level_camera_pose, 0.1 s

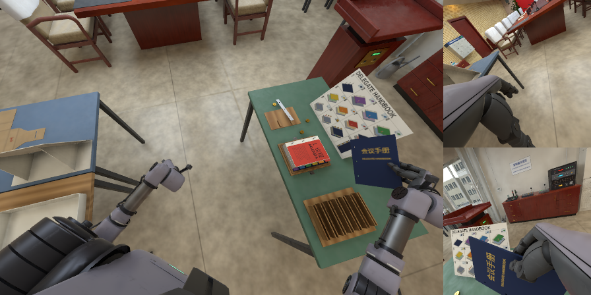R 689 592 173, -14 64 75, 99 2 16, 0, tips 15 38 123, 21 51 125, 5 50 124, -11 48 122, -28 47 109. L -248 803 207, 4 100 5, 72 1 -69, 96, tips 15 12 123, 26 -105 124, 5 -106 125, -16 -106 122, -40 -102 103. Base. Camera 879, 0 92 39, 100 0 0
R672648293486564575599502516000t500500500i500500500m500500500r500500500l500500500 L438701302504600505572501431096t500500500i500500500m500500500r500500500l500500500 B500500500

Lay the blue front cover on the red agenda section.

R664651299486553583598520503000t505538479i498477487m500491495r501495497l499499500
